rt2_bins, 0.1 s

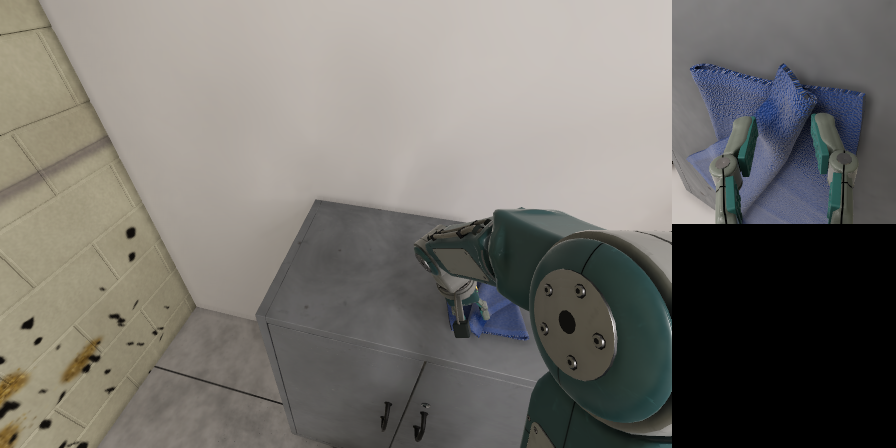R 435 6 65, 5 -51 -86, -9 85 -51, 34. Base. Camera 23 179 612, 73 21 -65, 28 -96 0

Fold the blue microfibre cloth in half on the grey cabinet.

0 127 126 143 136 129 129 128 128 128 128
